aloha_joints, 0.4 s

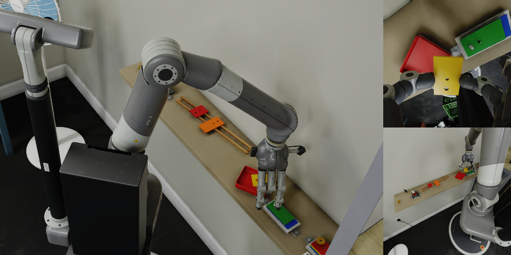R joints 45 12 -28 116 -11 64 73, 209 -422 972, 0 0 -100, -97 -23 0, 37, tips 0 -31 158, 30 94 176, 0 29 160, -30 95 176. Torso joints 691. Base. Camera -862 -267 2268, 69 6 -72, 17 -98 8
[0.778, 0.203, -0.497, 2.024, -0.184, 1.109, 1.270, 0.24, 0.000, -0.031, 0.158, 0.030, 0.094, 0.176, 0.000, 0.029, 0.160, -0.030, 0.095, 0.176, 0.691, 0.000, 0.000, 0.000]

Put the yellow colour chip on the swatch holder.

[0.772, 0.276, -0.606, 1.959, -0.122, 1.133, 1.694, 0.14, 0.000, -0.024, 0.155, 0.030, 0.095, 0.176, 0.000, 0.016, 0.156, -0.030, 0.095, 0.176, 0.691, 0.000, 0.000, 0.000]
